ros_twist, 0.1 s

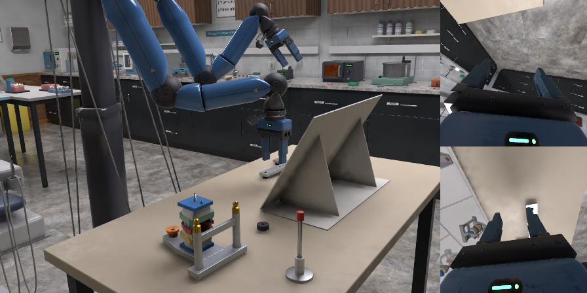R 523 -119 80, -1 -1 -100, -86 52 0, 52. L 549 339 350, 55 14 -82, -57 78 -24, 94. Base. Camera 631 -1333 439, -22 94 -25, 98 22 -4

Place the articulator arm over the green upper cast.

right_twist: {linear: {x: 0.043, y: 0.266, z: -0.048}, angular: {x: 0.00, y: 0.00, z: 0.00}}
right_gripper: {position: 0.052}
left_twist: {linear: {x: 0.000, y: 0.000, z: 0.000}, angular: {x: 0.00, y: 0.00, z: 0.00}}
left_gripper: {position: 0.094}
cmd_vel: {linear: {x: 0.000, y: 0.000}, angular: {z: 0.00}}
